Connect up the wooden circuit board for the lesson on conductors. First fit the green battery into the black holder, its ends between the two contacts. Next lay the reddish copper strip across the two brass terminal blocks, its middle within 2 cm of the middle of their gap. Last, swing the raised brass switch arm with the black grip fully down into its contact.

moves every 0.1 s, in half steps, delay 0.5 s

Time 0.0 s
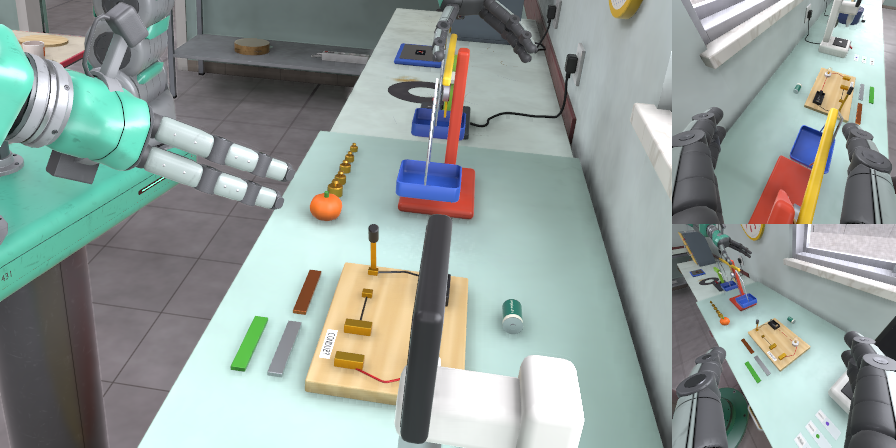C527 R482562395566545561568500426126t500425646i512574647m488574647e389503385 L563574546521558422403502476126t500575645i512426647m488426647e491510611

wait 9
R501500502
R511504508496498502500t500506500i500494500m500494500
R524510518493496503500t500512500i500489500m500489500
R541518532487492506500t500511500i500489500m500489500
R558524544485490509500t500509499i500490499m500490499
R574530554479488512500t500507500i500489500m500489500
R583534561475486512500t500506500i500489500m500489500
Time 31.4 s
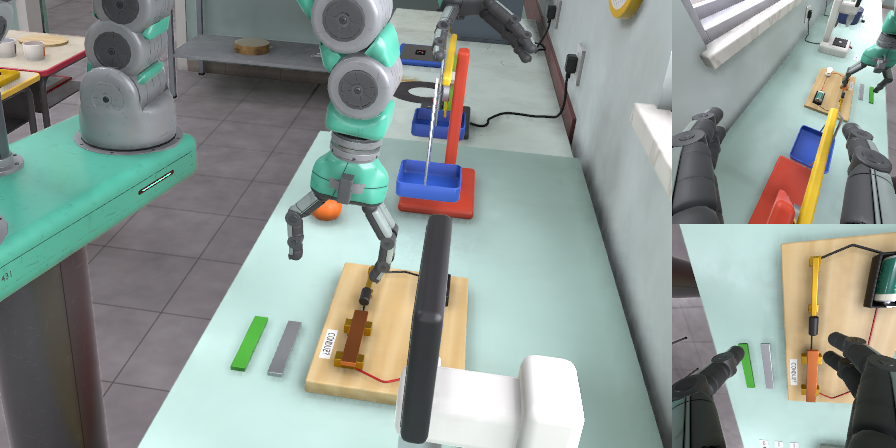C527 R509621461495600503599506484090t500447645i512555646m488553647e468507468 L563574546520558421403502476126t500575645i512426647m488426647e491510611

R478454501497500466500
R478458501498500468500
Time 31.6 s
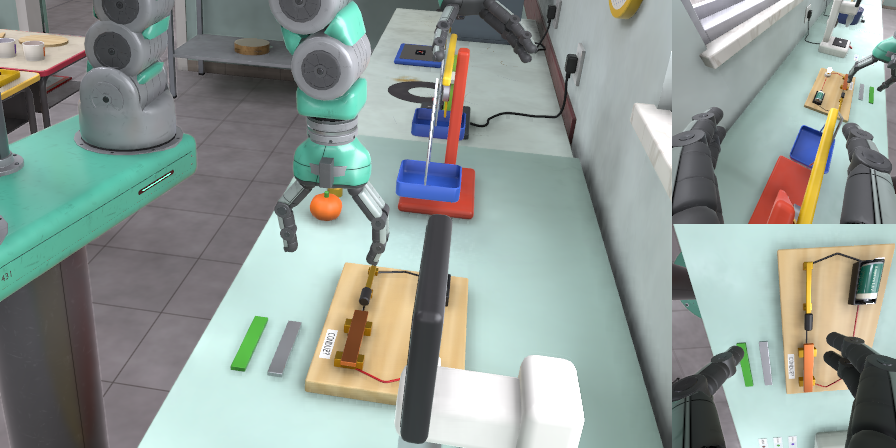C527 R506615461511599502598489483090t500446646i512554646m488553647e453498470 L563574546520558421403502476126t500575645i512426647m488426647e491510611

R483468501496500473500
R489472501497500479500
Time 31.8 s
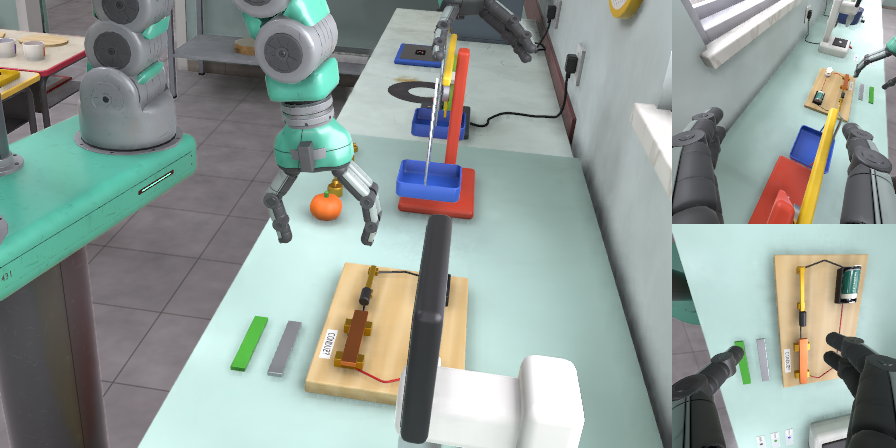C527 R504610461524597501596476483090t500446646i512554646m488553647e443494469 L563574546520558421403502476126t500575645i512426647m488426647e491510611

R491482500498502486500
R494488501500502491500
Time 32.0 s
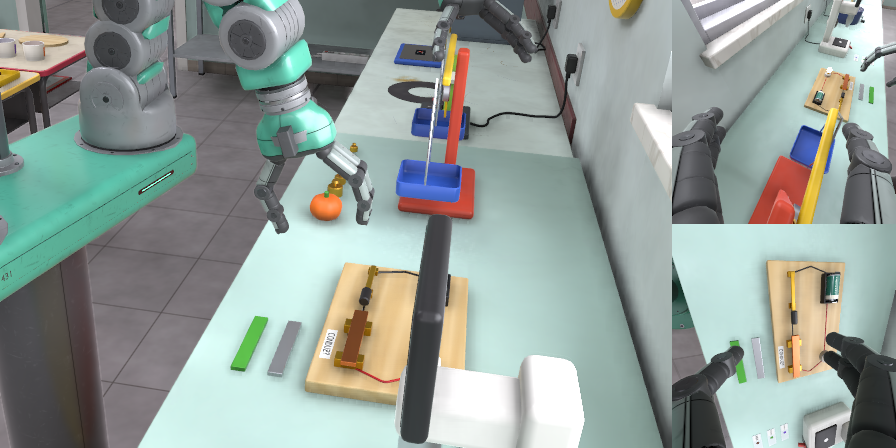C527 R502605461537593500592464484090t500446646i512553646m488553647e434491468 L563574546520558421403502476126t500575645i512426647m488426647e491510611

R498492501499500494500
R500496500500500496500
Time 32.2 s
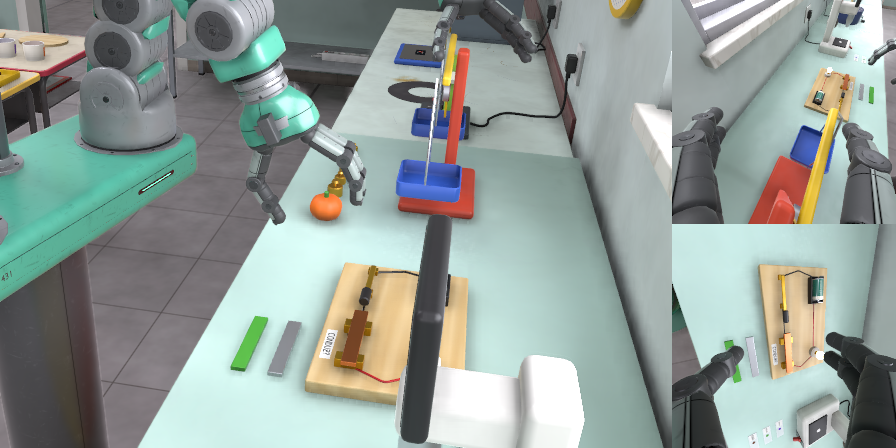C527 R501601461544590500588456484090t500446646i512553646m488553647e429490467 L563574546520558421403502476126t500575645i512426647m488426647e491510611

R498498501
hold
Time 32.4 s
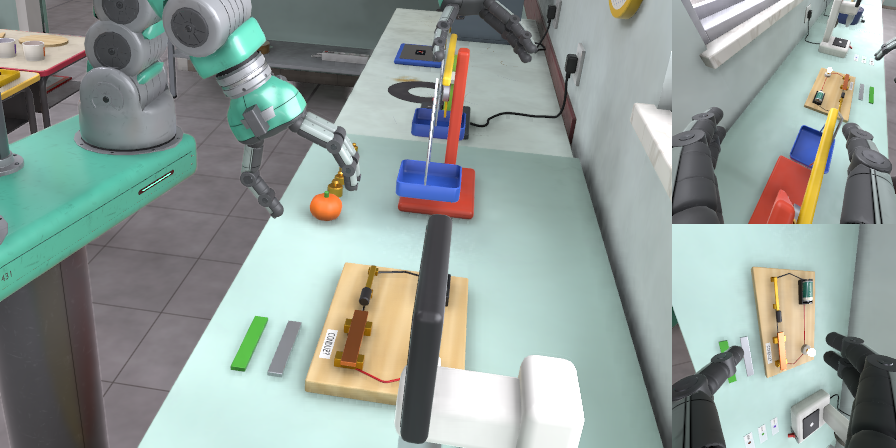C527 R500598461552586498584449485090t500446646i512553646m488553647e424490466 L563574546521558421403502476126t500575645i512426647m488426647e491510611

hold
hold
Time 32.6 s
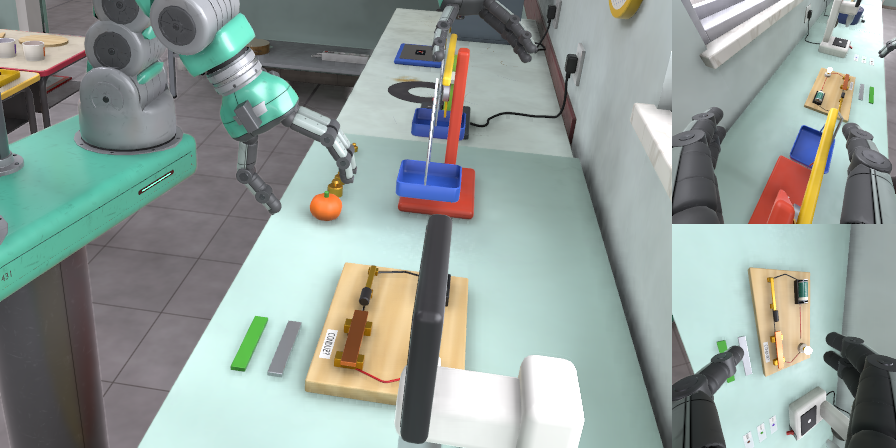C527 R499597461555584498582446484090t500446646i512553646m488553647e421489466 L563574546521558421403502476126t500575645i512426647m488426647e491510611

hold
hold
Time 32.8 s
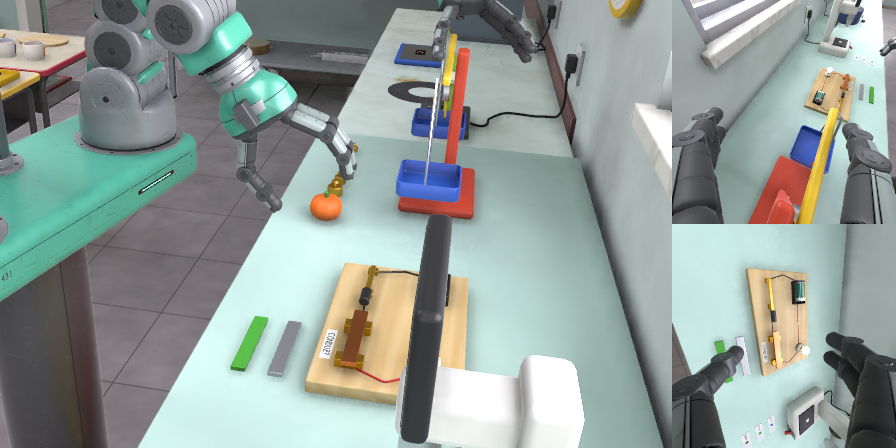C527 R499596461556582498581444484090t500446646i512553646m488553647e420489465 L563574546521558422403502476126t500575645i512426647m488426647e491510611

hold
hold
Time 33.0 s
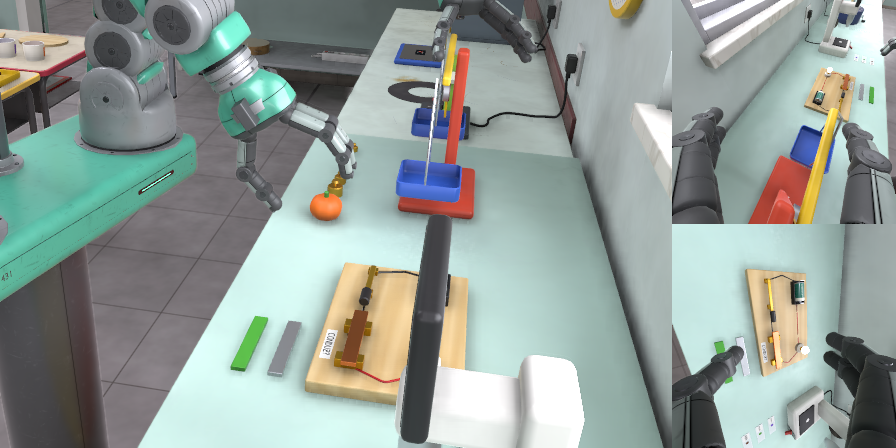C527 R499596461557582498581444484090t500446646i512553646m488553647e420489465 L563574546521558422403502476126t500575645i512426647m488426647e491510611

hold
hold
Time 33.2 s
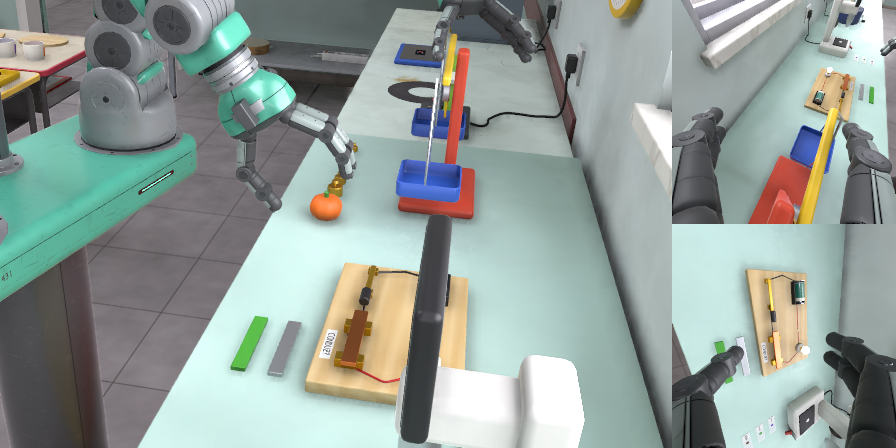C527 R499596461557582498581444484090t500446646i512553646m488553647e420489465 L563574546521558422403502476126t500575645i512426647m488426647e491510611

hold
hold
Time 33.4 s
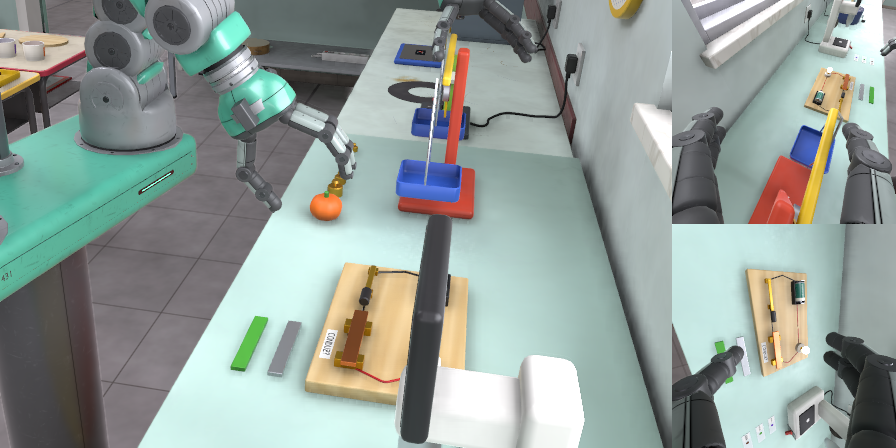C527 R499596461557582498581444484090t500446646i512553646m488553647e420489465 L563574546521558422403502476126t500575645i512426647m488426647e491510611

hold
hold
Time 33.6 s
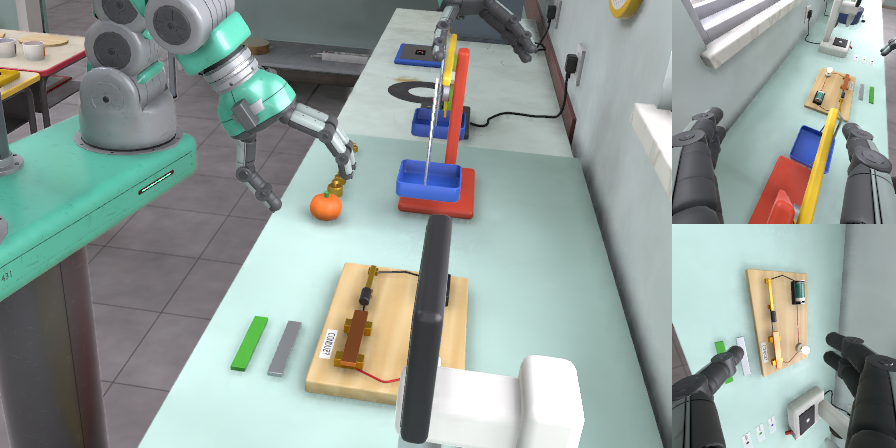C527 R499596461556582498581444484090t500446646i512553646m488553647e420489465 L563574546521558422403502476126t500575645i512426647m488426647e491510611

hold
hold
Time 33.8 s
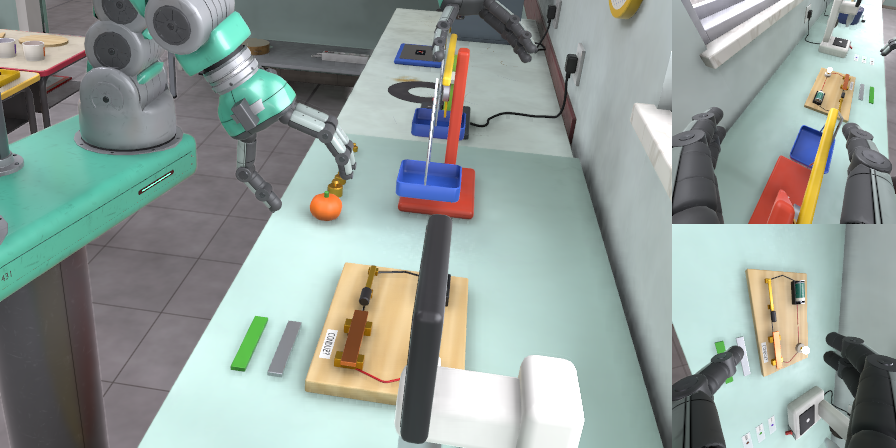C527 R499596461556583498581444484090t500446646i512553646m488553647e420489465 L563574546521558422403502476126t500575645i512426647m488426647e491510611

hold
hold
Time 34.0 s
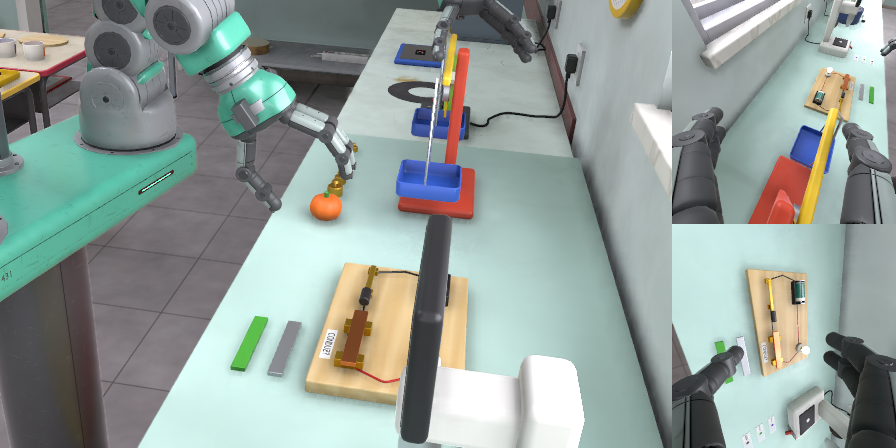C527 R499596461556583498581444484090t500446646i512553646m488553647e420489465 L563574546521558422403502476126t500575645i512426647m488426647e491510611

hold
hold
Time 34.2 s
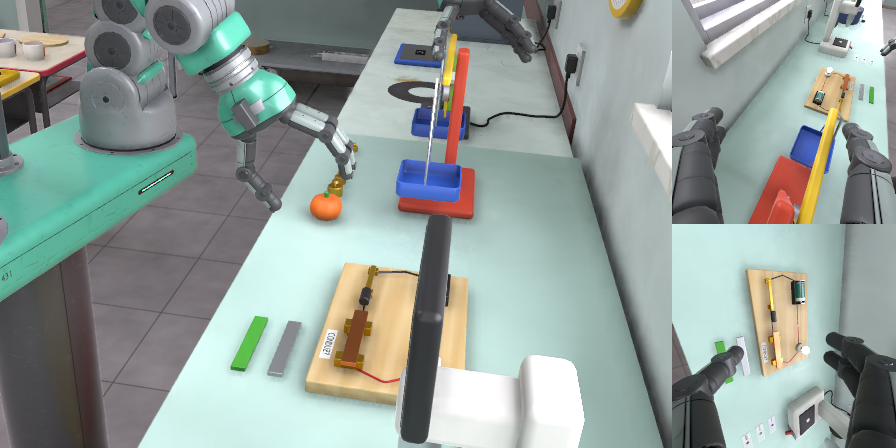C527 R499596461556583498581444484090t500446646i512553646m488553647e420489465 L563574546521558422403502476126t500575645i512426647m488426647e491510611

done
